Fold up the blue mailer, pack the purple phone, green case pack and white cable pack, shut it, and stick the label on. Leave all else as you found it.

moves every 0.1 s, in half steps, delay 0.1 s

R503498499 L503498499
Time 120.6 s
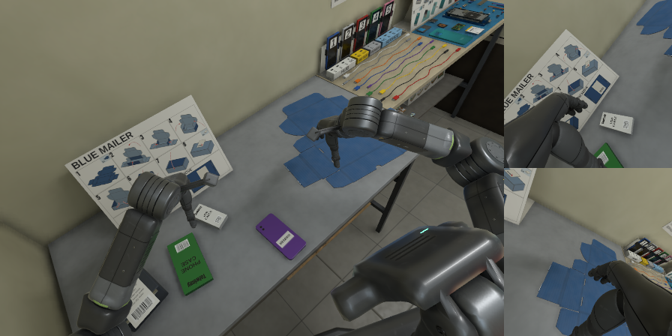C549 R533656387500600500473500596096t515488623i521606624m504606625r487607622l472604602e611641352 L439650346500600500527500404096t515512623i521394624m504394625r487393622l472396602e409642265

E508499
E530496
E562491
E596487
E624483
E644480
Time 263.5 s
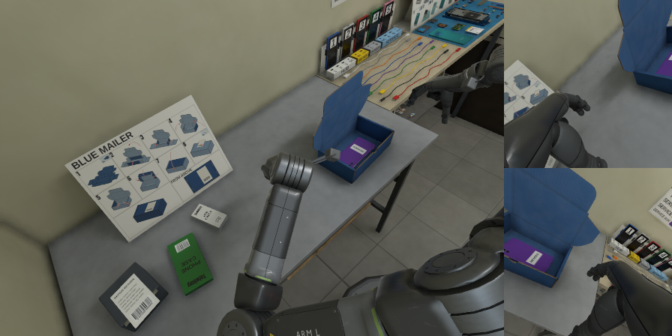C549 R616660422491600498443497582096t515489624i524604625m506604625r490540566l479539559e698639366 L503660364506600506532504405084t515502624i524403625m507404625r490460566l478461559e481640268

hold
hold
hold
hold
hold
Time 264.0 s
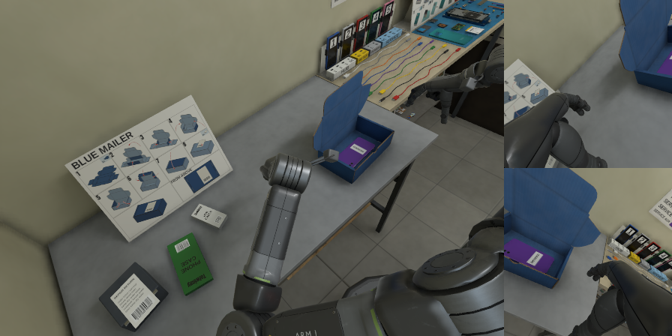C549 R615660422491600498442497582096t515489624i524604625m506604625r490540566l479539559e698639366 L502660364507600506532503405084t515502624i524403625m507404625r490460566l478461559e481640268

R500498500
R498496499e500506504 L498496499e497506505
Re500512509 Le494512508
Re498518513 Le492520512
Re499520515 Le490522515
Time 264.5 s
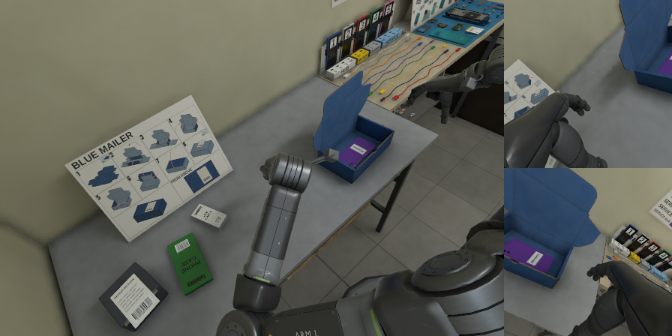C549 R615660422491600498442497582096t515489624i524604625m506604625r490540566l479539559e698640367 L502660364507600506532503405084t515502624i524403625m507404625r490460566l478461559e480641268

Re498524517 Le489526517
Re496528521 Le487530520
R500496500e495530522 L500496500e488532523
Re494530524 Le487532525
Re494530524 Le486532527
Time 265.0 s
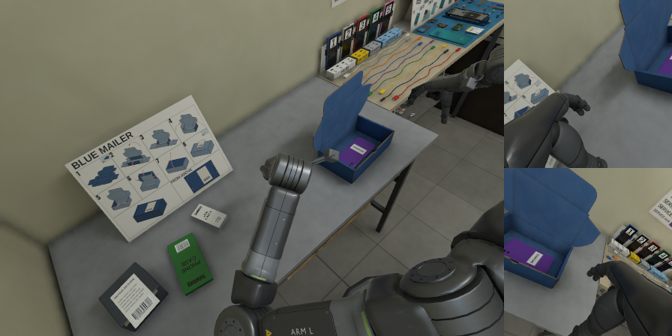C549 R615660422491600498442497582096t515489624i524604625m506604625r490540566l479539559e697646371 L502660364507600506532504405084t515502624i524403625m507404625r490460566l478461559e478647272

Re494530524 Le486530527
R501498498e494528521 Le489528526
R501498498e495522520 L500500500e490524524
R500500500e495520518 Le492520521
Re495516513
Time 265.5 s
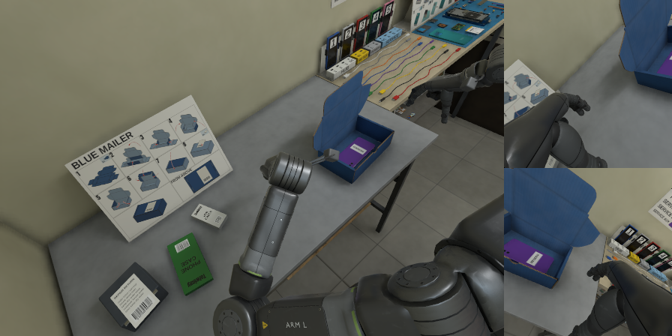C549 R615660422491600498443497582096t515489624i524604625m506604625r490540566l479539559e696653377 L502660364507600506532504405084t515502624i524403625m507404625r490460566l478461559e475655279

R498500499
hold
hold
hold
R501500498
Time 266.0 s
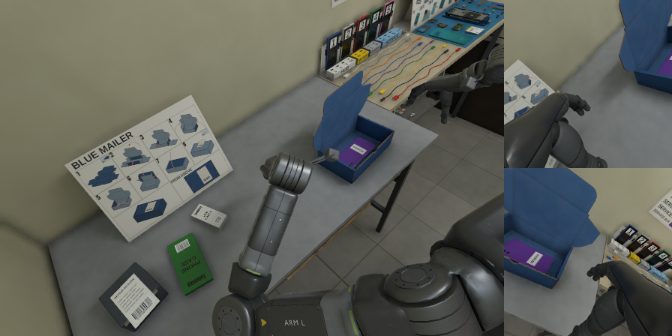C549 R615660422491600498442497582096t515489624i524604625m506604625r490540566l479539559e695655379 L502660364507600506532504405084t515502624i524403625m507404625r490460566l478461559e474656281

hold
hold
L470506485499516502500t500506500i500495500m500495500
L440512472501530503500t501509499i499494500m500491500
L420516464500540504500
L420514464502540505500i500497500e492474413
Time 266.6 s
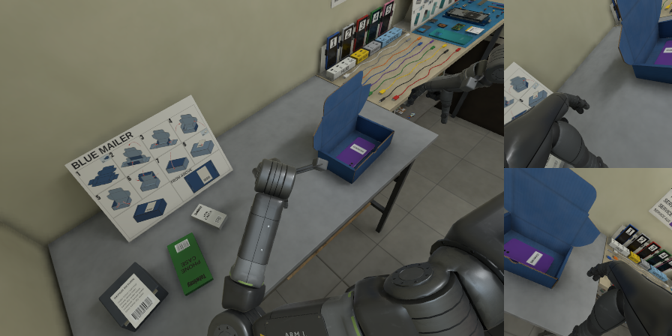C549 R615660422491600498442497582096t515489624i524604625m506604625r490540566l479539559e695655378 L494662361506600505520504402096t515510624i524398625m507397625r490460566l478461559e473654273

L419514466502540505500i500497499
L419514466503540504500t500501500
L421512466502540505500i500499500
L421514466502540505500
L421516466500540504500
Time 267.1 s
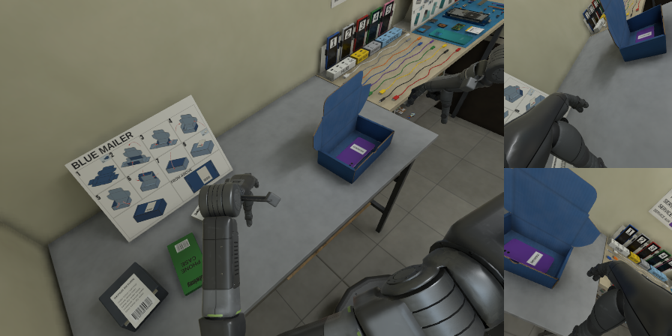C549 R615660422491600498442497582096t515489624i524604625m506604625r490540566l479539559e695655379 L475665352504600505485505401096t515512623i524394624m507395625r490460566l478461559e472648256

L421516466500540504500
L421516465499540506500
L421514465501540507500
L421516466499540506500
L421514466499540506500
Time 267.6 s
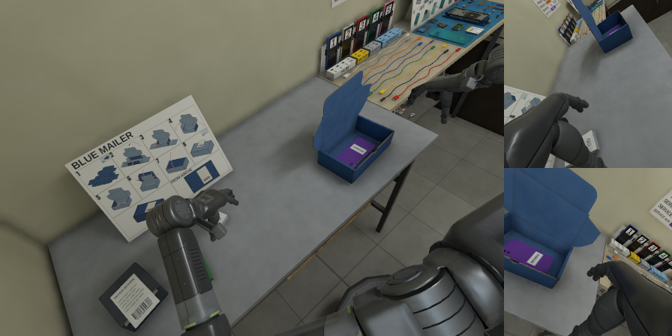C549 R615660422491600498442497582096t515489624i524604625m506604625r490540566l479539559e695655379 L455669344501600505453505412096t515512623i524395624m507395625r490460566l478461559e471647256

L421516466499542506500
L423514466501540507500
L422514467500540504500
L423514466499540506500
L424514468499540506500
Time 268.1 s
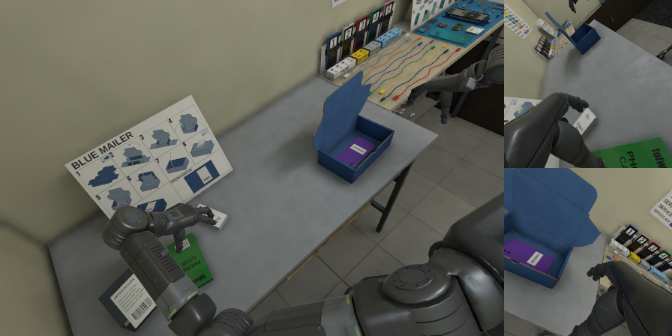C549 R615660422491600498442497582096t515489624i524604625m506604625r490540566l479539559e695655379 L435673335500600505426503433096t515512623i524395624m507395625r490460566l478461559e469645268

L429514468499536506500
L453506478500526504500
L480500490
L497498496
hold
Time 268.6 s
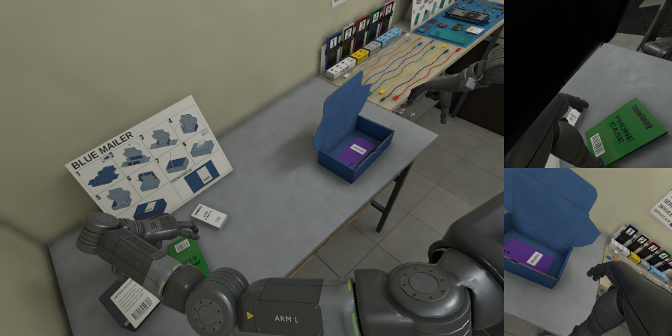C549 R615660422491600498442497582096t515489624i524604625m506604625r490540566l479539559e695655379 L423676330498600506413502451096t515512623i524395624m507395625r490460566l478461559e467636283

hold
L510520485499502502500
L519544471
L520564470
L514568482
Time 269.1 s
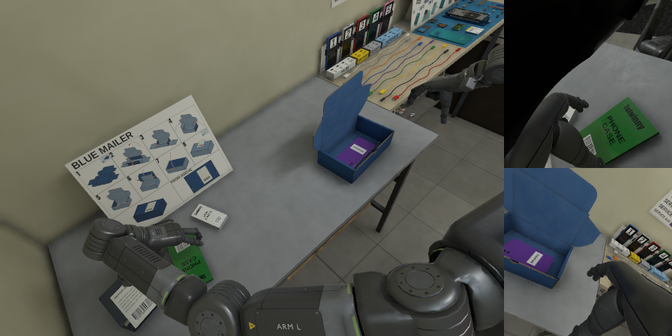C549 R615660422491600498442497582096t515489624i524604625m506604625r490540566l479539559e695655379 L425682327497600505412500452096t515512623i524395624m507395625r490460566l478461559e467640279

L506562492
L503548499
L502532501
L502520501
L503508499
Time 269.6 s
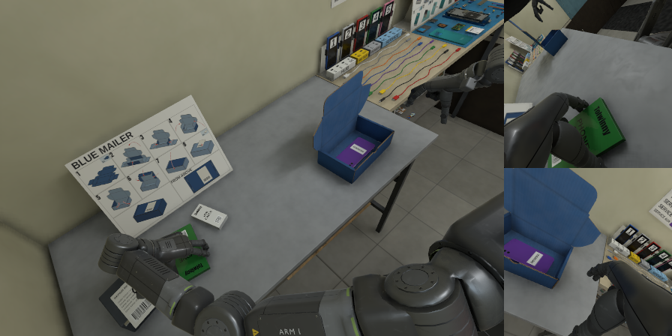C549 R615660422491600498442497582096t515489624i524604625m506604625r490540566l479539559e695655379 L426695326498600506412501452096t515512623i524395624m507395625r490460566l478461559e469646276

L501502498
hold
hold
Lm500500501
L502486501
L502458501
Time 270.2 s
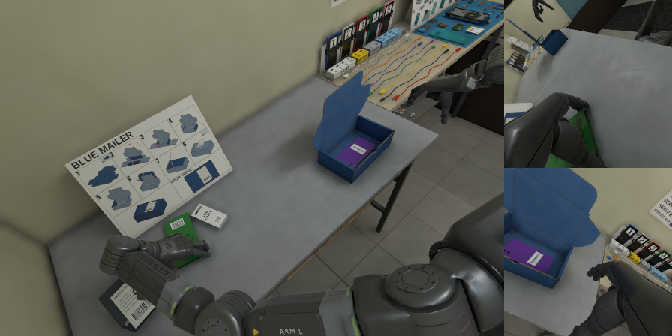C549 R615660422491600498442497582096t515489624i524604625m506604625r490540566l479539559e695655379 L426695326498600506413501452096t515512623i524395624m506394625r490460566l478461559e469646276

L500432500
L501420498
L502434501500492500500
L500462504500478500500
L500488509500466500500
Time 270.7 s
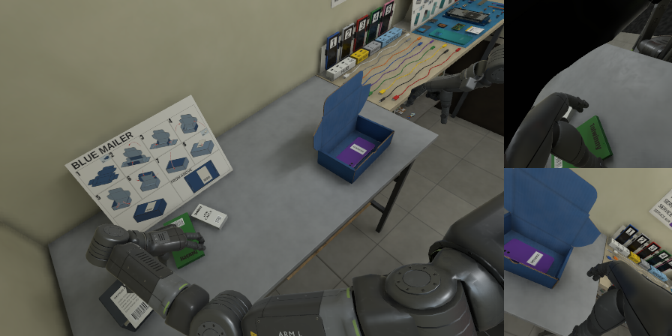C549 R615660422491600498442497582096t515489624i524604625m506604625r490540566l479539559e695655379 L426681326497600506413500450096t515512623i524395624m506394626r490460566l478461559e468642274

L498496508500460500500
L498496508500458500500e505504455
L498494508500458500500
L498494508502458501500
L499496511503460499500
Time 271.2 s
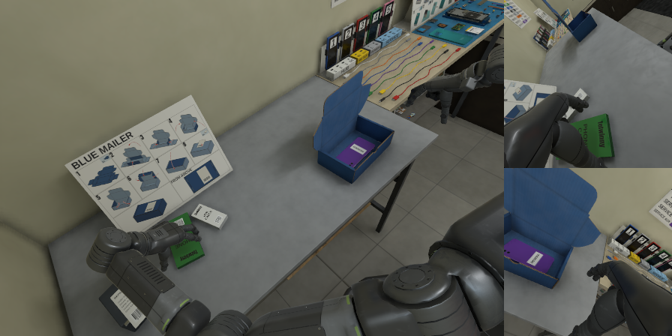C549 R615660422491600498442497582096t515489624i524604625m506604625r490540566l479539559e695655379 L425680328496600504434500425096t515512623i524395624m506394626r490460566l478461559e468644266

L497496510502460501500
L497494510500460500500
L498494508500458500500
L500496509500460500500
L498496508502460501500
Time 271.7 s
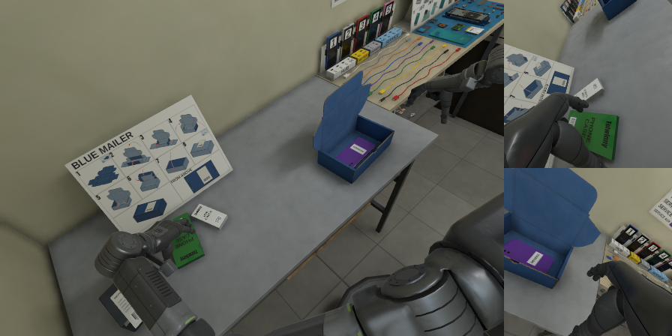C549 R615660422491600498442497582096t515489624i524604625m506604625r490540566l479539559e695655379 L424679330495600502464500407096t515512623i524395624m506394626r490460566l478461559e470644257

L497496510502460501500
L497496510502458501500
L499494511500460500500
L497494510500460500500
L497496510500460500500
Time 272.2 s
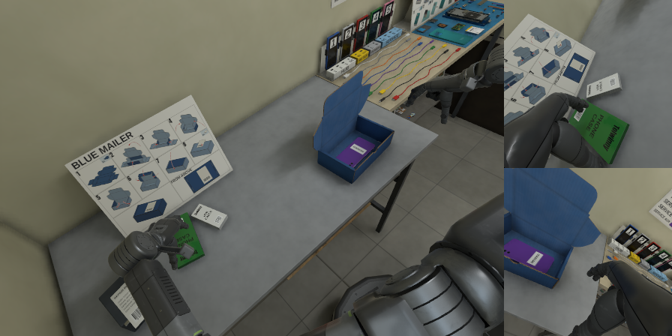C549 R615660422491600498442497582096t515489624i524604625m506604625r490540566l479539559e695655379 L423679332494600501498500400096t515512623i524395624m506394626r490460566l478461559e471642249

L499498511500458500500
L500496509500458500500
L498494508500460500500
L497496510502460501500
L497496510502458501500
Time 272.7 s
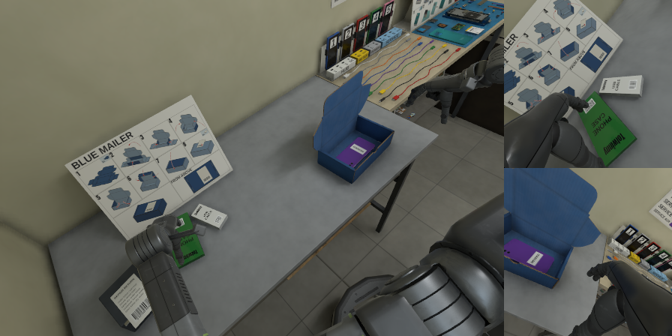C549 R615660422491600498442497582096t515489624i524604625m506604625r490540566l479539559e695655379 L423678334494600498532500405096t515512623i524395624m506394626r490460566l478461559e472639247

L497496510500458500500
L497494510500458500500
L499496511500460500500
L499496511500460500500
L497496510500460500500
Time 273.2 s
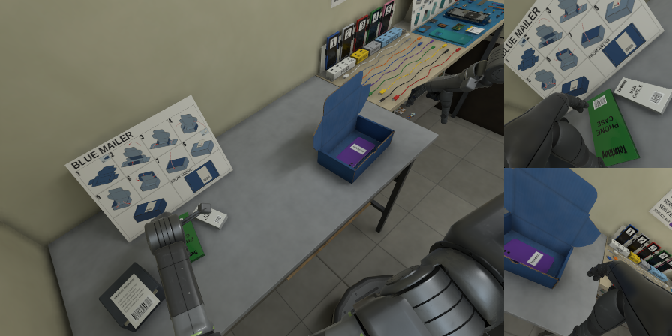C549 R615660422491600498442497582096t515489624i524604625m506604625r490540566l479539559e695655379 L422678337495600497563501423096t515512623i524395624m506394626r490460566l478461559e471641249

L497496510500458500500
L497496510499460502500
L497496510499460502500
L497496510500460500500
L498496508500458500500
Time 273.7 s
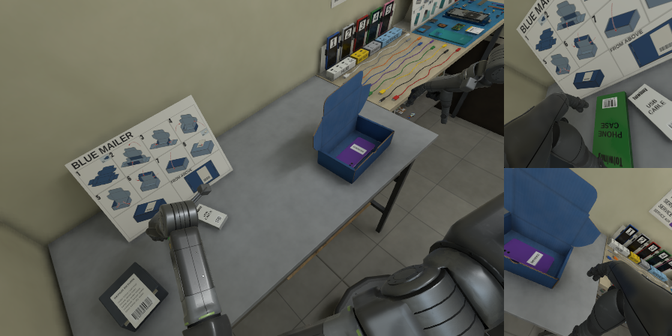C549 R615660422491600498442497582096t515489624i524604625m506604625r490540566l479539559e695655379 L421677339496600495586501449096t515512623i524395624m506394626r490460566l478461559e471646256

L498496508500458500500
L497496510498460499500
L497496510498460499500
L497496510500460500500
L498496508499460502500
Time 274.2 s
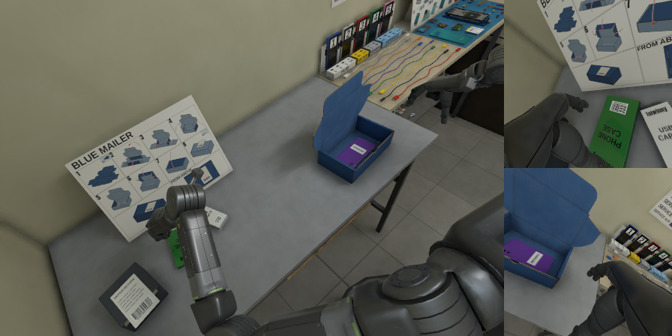C549 R615660422491600498442497582096t515489624i524604625m506604625r490540566l479539559e695655379 L420677341499600494598500482096t515512623i524395624m506394626r490460566l478461559e471651268

L496496507499460502500
L496496507500460500500
L498496508500460500500
L498496508500458500500
L498496508499466502500
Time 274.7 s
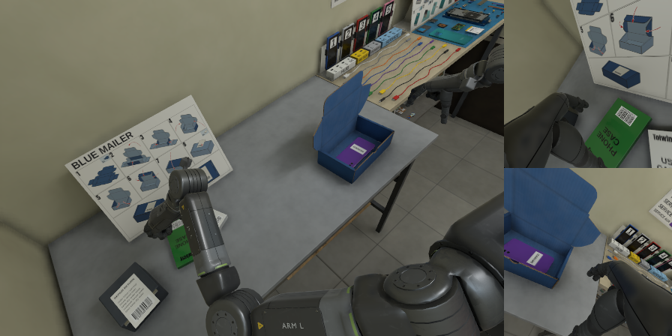C549 R615660422491600498442497582096t515489624i524604625m506604625r490540566l479539559e695655379 L419676343501600494599500516096t515512623i524395624m506394626r490460566l478461559e472653281

hold
hold
hold
hold
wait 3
L504498497
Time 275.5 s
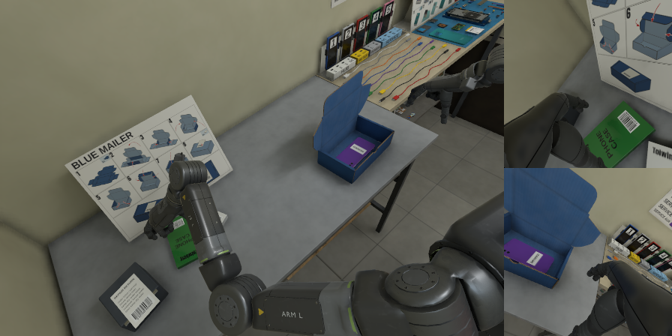C549 R615660422491600498442497582096t515489624i524604625m506604625r490540566l479539559e695655379 L418676345501600494595501531096t515512623i524395624m506394626r490460566l478461559e473653286

hold
hold
hold
L497522501501498498500m500499500
L496548503
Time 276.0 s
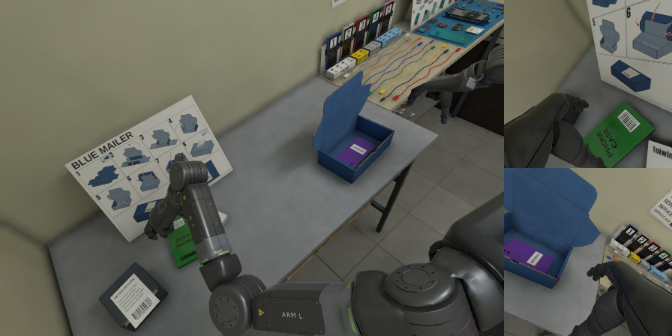C549 R615660422491600498442497582096t515489624i524604625m506604625r490540566l479539559e695655379 L419676344501600494595501531096t515512623i524395624m506394626r490460566l478461559e473653286

L498566504500498500500e508520497
L499564502
L500554500
L501544498
L501532498
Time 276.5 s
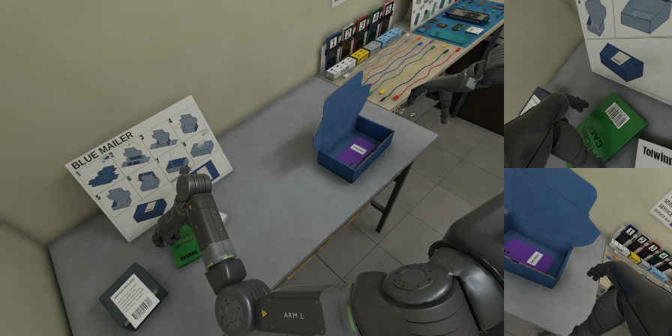C549 R615660422491600498442497582096t515489624i524604625m506604625r490540566l479539559e695655379 L418691345501600494595501532096t515512623i524395624m506393626r490460566l478461559e475657286

L501520498
L501508498
hold
hold
L501500498m500501500
hold
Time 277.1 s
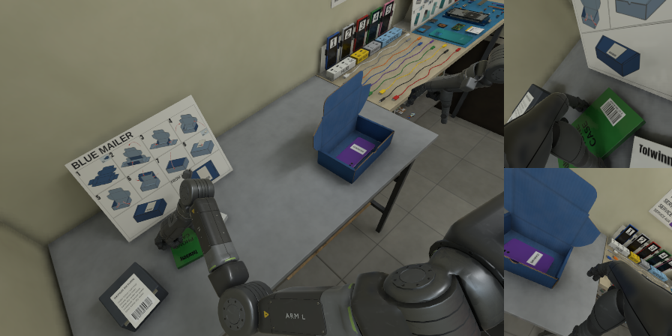C549 R615660422491600498442497582096t515489624i524604625m506604625r490540566l479539559e695655379 L418695345501600494595501532096t515512623i524395624m507393626r490460566l478461559e476659285

Lt500493501i500505501m500506500
Lt500487501i500510501m500512500
Lt500486501i500513500m500512500
Lt500495501i500511500m500512500
Lt500503501i500498500m500512500
Lt500501501i500504501m500501500
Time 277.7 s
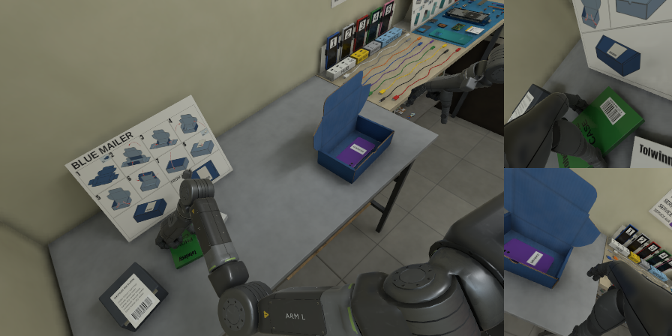C549 R615660422491600498442497582096t515489624i524604625m506604625r490540566l479539559e695655379 L418695345501600494595501532087t515505624i524403625m507404625r490460566l478461559e476659285

Lt500493502i500505501m500500501r500499498l501499499
Lt500484503i499510501m500501500r500500497l501499497
Lt500483503m500504500r500500497
L500498500i499509501m500505500r500500497l501500498
L500494500r500500497l500500498
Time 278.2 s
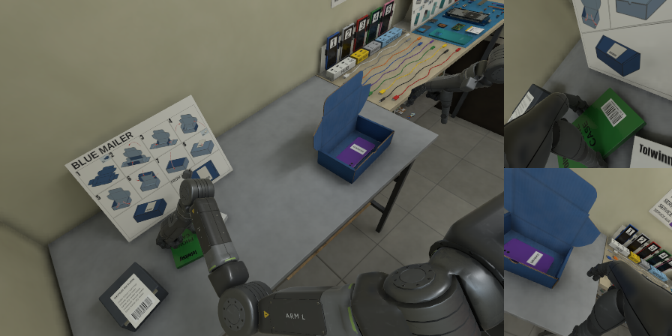C549 R615660422491600498442497582096t515489624i524604625m506604625r490540566l479539559e695655379 L418695345501600494595501532084t515505625i524405625m507406625r490460563l479460557e476659285

L500488500t501486502m500506500r500500497l500500498
L501478498t502487502r500500497l500500498
L501466498i500510501r500499497l500499498
L501452498
L501438498t500488502r500499498l500499498
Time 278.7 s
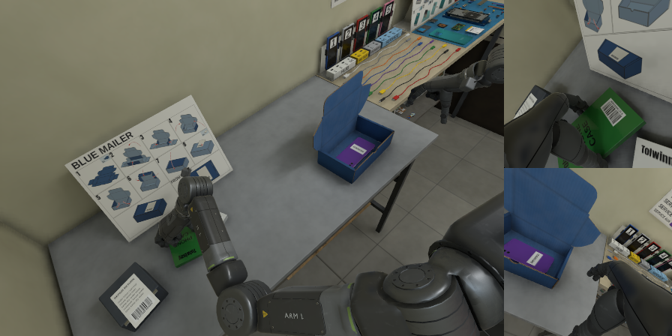C549 R615660422491600498442497582096t515489624i524604625m506604625r490540566l479539559e695655379 L418692345501600494595501532082t515503626i524405626m507407625r490460559l479460554e475658285

L524440506500506500500
L566458516500518500500
L601474522500526500500r500499499l500499499e504512479
L613480524498530499500e505514482
L615480525498530499500e503508490
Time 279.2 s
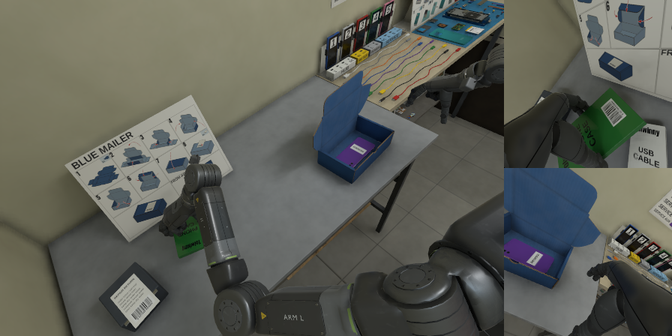C549 R615660422491600498442497582096t515489624i524604625m506604625r490540566l479539559e695655379 L428681348500600494597501523082t515503625i524406626m507407625r490459557l478459551e474657284

L614480527501530498500t501488502r499499499e491484491
L616480527501530498500e477454488
L613480524499530497500e471438496
L614482522499530497500e475438510
L615482525499530497500e480442521
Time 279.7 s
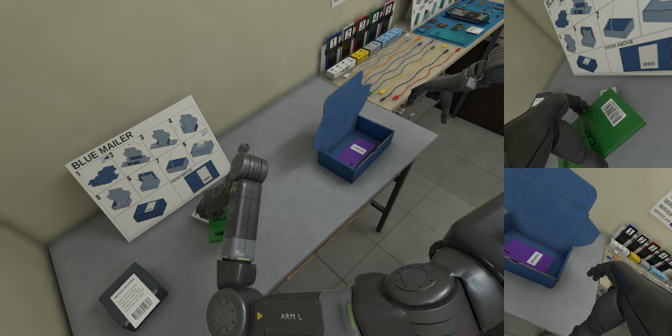C549 R615660422491600498442497582096t515489624i524604625m506604625r490540566l479539559e695655379 L456676354498600494600502497082t515503626i524406626m507407625r490457556l478458551e471651282

L615482525501530498500e486444533
L615482525499530497500e491448545
L615482525499530497500e497452555
L614480527499530497500e503452564
L613480526501530498500e509456570
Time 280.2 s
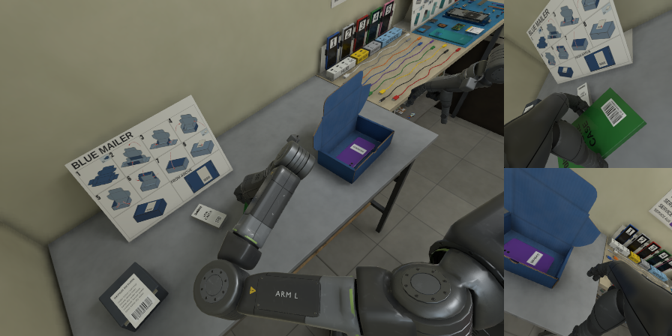C549 R615660422491600498442497582096t515489624i524604625m506604625r490540566l479539559e695655379 L484672360497600494596501472082t515503626i524406626m507407625r490457556l478458551e468638290

L613480526501530498500e516458575
L615480525501530498500e524460582
L615480525499530497500e533454586
L615480525499530497500e536442583
L612480523501530498500e544428581
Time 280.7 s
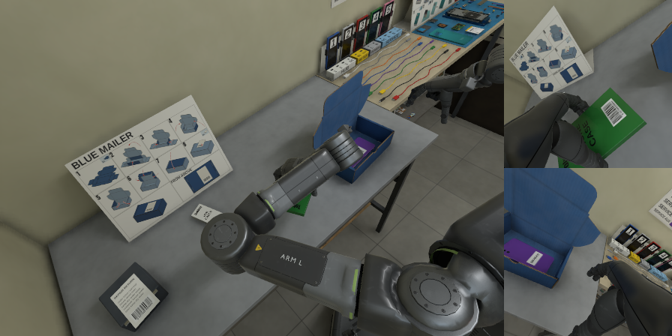C549 R615660422491600498442497582096t515489624i524604625m506604625r490540566l479539559e695655379 L512668367496600495586501448082t515503626i524406626m507407625r490457556l478458551e473628310

L613480526501530498500e553418581
L609484528500530500500e561416578
L604488542500526500500e572414575
L591498560500522500500e574438567
L577506577501516498500e572472561
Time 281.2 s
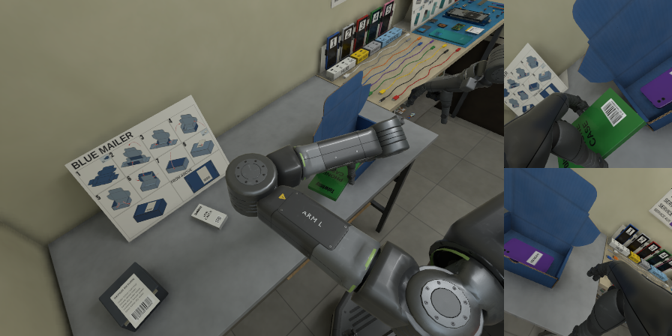C549 R616661422491600497442497582096t515489624i524604625m506604625r490540566l479539559e695655379 L539664375495600496570501429082t515503626i524406626m507407625r490457556l478458551e487609329

L563518588501514498500e567502554
L557520596501510498500
L554520597501510498500
L554524597501510498500e569536546
L554522597503510499500e572538543
